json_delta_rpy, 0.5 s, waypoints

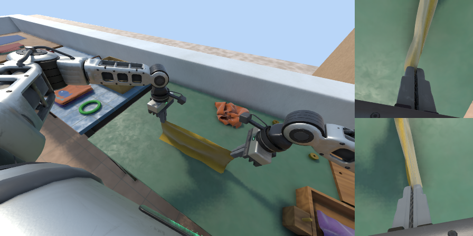R 367 -89 148, 2 34 -94, 99 -15 -3, 2. L 415 225 145, -3 0 -100, -99 15 3, 2. Base. Head 23 48. Camera 113 30 549, 62 26 -74, 38 -92 0

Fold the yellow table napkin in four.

{"right": {"position": {"x": 78.9, "y": -12.1, "z": -85.0}, "rotation": {"roll": 0.7, "pitch": 3.1, "yaw": -0.3}, "grip": 0.00}, "left": {"position": {"x": 77.9, "y": -11.6, "z": -85.7}, "rotation": {"roll": 0.3, "pitch": 3.1, "yaw": 0.0}, "grip": 0.00}, "base": {"forward": -0.2, "left": 0.0, "turn_left": 0.0}}
